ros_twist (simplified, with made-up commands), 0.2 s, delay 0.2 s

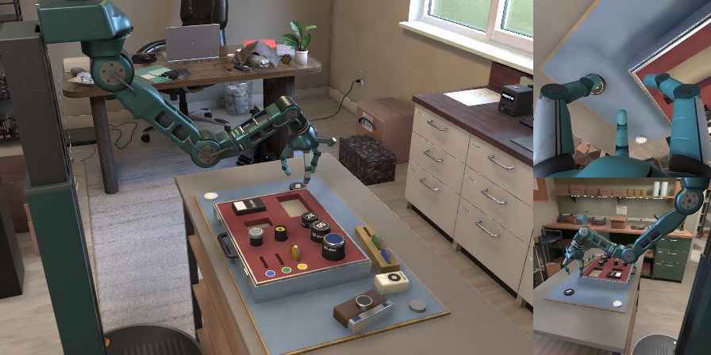R 618 11 108, 0 0 -100, -92 -38 0, 72, tips 0 -44 152, 38 22 152, -39 22 152. Base. Camera 15 -1437 885, 28 85 -45, 95 -32 -1

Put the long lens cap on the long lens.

twist: {linear: {x: 0.027, y: 0.118, z: -0.110}, angular: {x: 0.00, y: -0.02, z: 0.19}}
gripper: {position: 0.071}
thumb: {thumb_x: 0.000, thumb_y: 0.000, thumb_z: 0.000}
index: {index_x: 0.000, index_y: 0.000, index_z: 0.000}
middle: {middle_x: 0.000, middle_y: 0.000, middle_z: 0.000}
cmd_vel: {linear: {x: 0.000, y: 0.000}, angular: {z: 0.00}}
